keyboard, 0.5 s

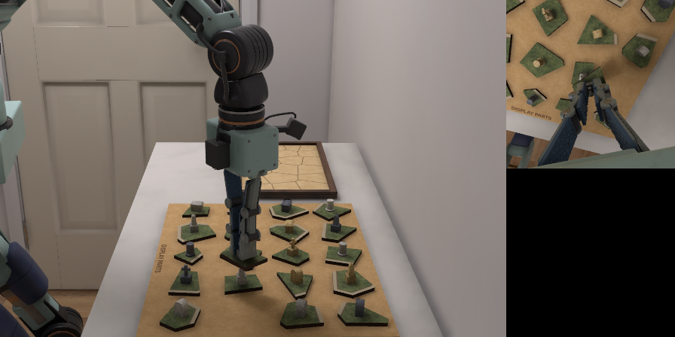R -12 460 899, 1 100 0, 58 -1 -82, 11. Base. Camera 553, 0 36 93, 100 -1 0

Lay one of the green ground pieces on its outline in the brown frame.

> d3 w145 i1 e28 x3
